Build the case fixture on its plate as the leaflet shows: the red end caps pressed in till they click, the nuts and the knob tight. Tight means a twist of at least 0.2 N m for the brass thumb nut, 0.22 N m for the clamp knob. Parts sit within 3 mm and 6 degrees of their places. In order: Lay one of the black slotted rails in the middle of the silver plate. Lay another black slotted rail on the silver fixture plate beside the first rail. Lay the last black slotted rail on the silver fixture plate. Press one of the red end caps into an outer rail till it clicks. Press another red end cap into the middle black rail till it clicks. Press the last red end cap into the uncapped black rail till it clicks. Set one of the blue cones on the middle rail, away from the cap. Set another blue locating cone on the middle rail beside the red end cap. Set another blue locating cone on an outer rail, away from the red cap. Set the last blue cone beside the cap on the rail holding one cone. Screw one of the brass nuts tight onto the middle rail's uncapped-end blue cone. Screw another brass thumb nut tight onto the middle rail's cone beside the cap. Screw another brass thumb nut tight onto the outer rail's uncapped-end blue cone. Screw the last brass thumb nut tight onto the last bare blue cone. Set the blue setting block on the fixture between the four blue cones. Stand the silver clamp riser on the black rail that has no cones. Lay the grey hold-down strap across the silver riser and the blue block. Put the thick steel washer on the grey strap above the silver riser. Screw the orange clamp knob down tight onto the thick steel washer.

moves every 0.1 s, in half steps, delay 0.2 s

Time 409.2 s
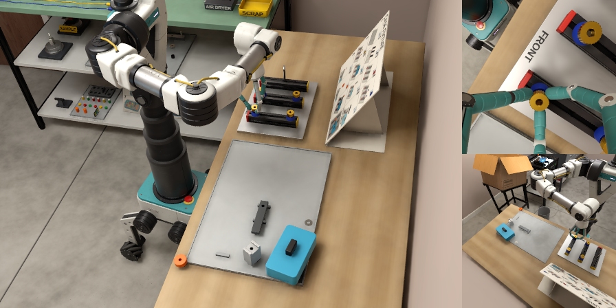C546 R492826609500600500596500471019t500485699i514508699m486509699e457745528

R499498503500632500500t500517494m519486491
R499498503500632500500
R499498503500632500500
R499498503499632498500
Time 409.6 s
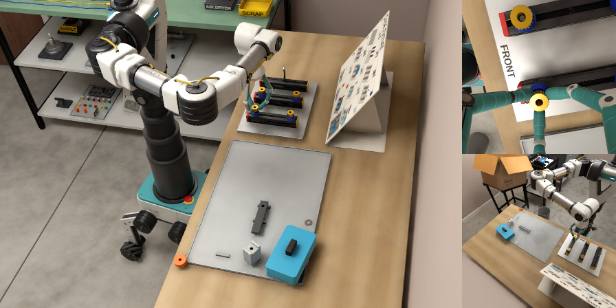C546 R492826609500600500546500411019t500485699i514508699m486509699e457745528

R499498503499632498500
R499498503500632500500e497496497
R499498503500632500500
R499498503500634500500i480489492m518485492
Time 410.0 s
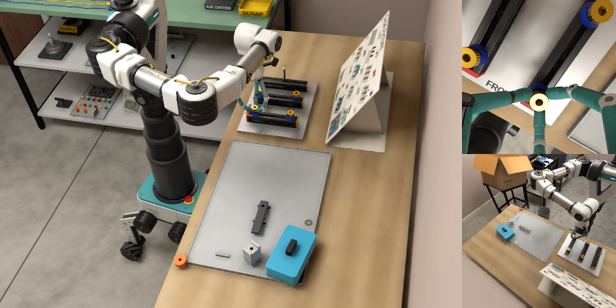C546 R492827609500600500468500405019t500485699i514508699m486509699e457745528

R497498503500632500500
R497498503500632500500
R499498503500632500500e497498497
R499498504500632500500
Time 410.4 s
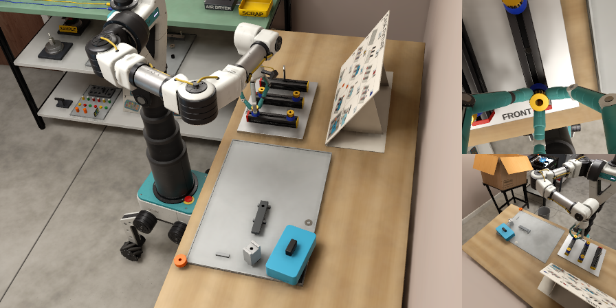C546 R492827608500600500409500458019t500485699i514508699m486509699e457744528

R499498504500632500500
R498498505500632500500
R499498504500632500500e500496500
R499498504500632500500
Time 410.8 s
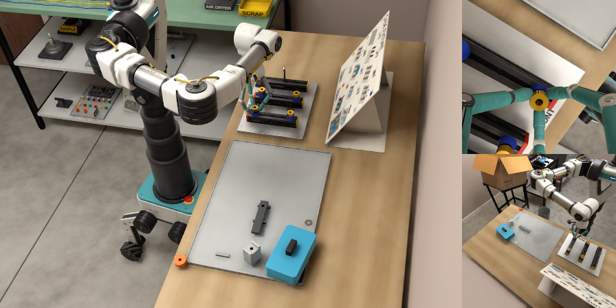C546 R492827608500600500407500536019t500485699i514508699m486508699e457744528

R499498504500632500500
R499498504500632500500
R499498504500626500500
R499498504500588500500
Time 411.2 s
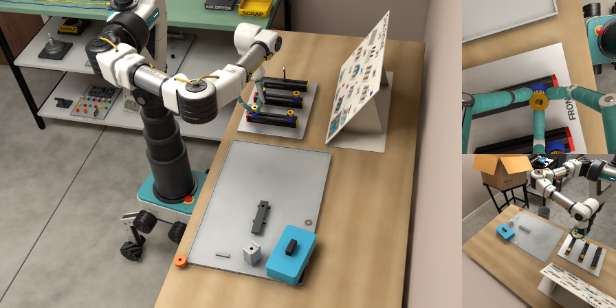C546 R492827608500600500462500592019t500485699i514508699m486508699e457744528

R499498504500546500500
hold
hold
hold
